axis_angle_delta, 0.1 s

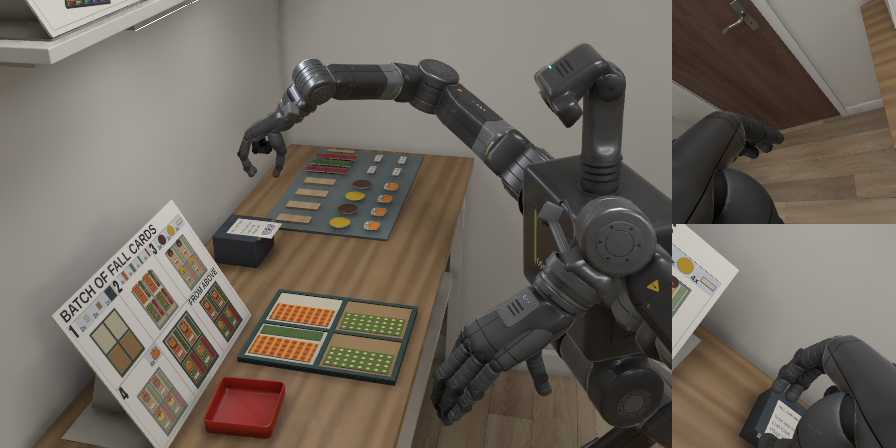R 547 -426 1088, 4 -2 -100, 93 -37 4, 36, tips 15 21 124, 24 72 125, 6 72 125, -10 40 66, -21 39 60. L 360 422 1168, 0 0 -100, -100 0 0, 96, tips 15 12 123, 21 -106 124, 4 -106 125, -13 -107 122, -28 -104 102. Base. Camera 623 1034 1725, -13 -87 -47, -99 17 -3

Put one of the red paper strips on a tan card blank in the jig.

right position: -0.4 -2.0 -0.1; rotation: 0.00 0.01 1.00 9.2; gripper: 3.6; thumb: 0.0 0.0 0.0; index: 0.0 0.0 0.0; middle: 0.0 0.0 0.0; ring: -0.1 0.0 0.0; little: 0.0 0.0 0.0
left position: 0.0 0.0 0.0
base: 0.0 0.0 0.0
